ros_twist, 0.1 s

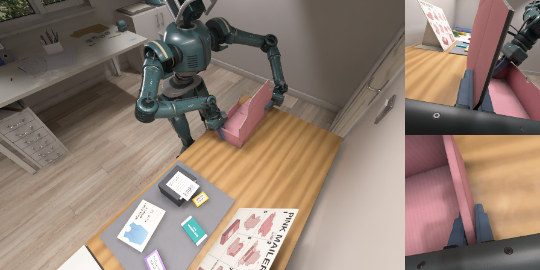R 450 -148 853, 52 7 -85, 11 -99 -1, 10. L 514 96 941, 13 -99 1, -99 -13 -9, 2. Base. Camera 843 -676 1621, -47 45 -76, 70 72 -1

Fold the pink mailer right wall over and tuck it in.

right_twist: {linear: {x: -0.001, y: 0.002, z: 0.003}, angular: {x: -0.01, y: 0.01, z: 0.03}}
right_gripper: {position: 0.009}
left_twist: {linear: {x: 0.000, y: 0.000, z: 0.000}, angular: {x: 0.00, y: 0.00, z: 0.00}}
left_gripper: {position: 0.000}
cmd_vel: {linear: {x: 0.000, y: 0.000}, angular: {z: 0.00}}
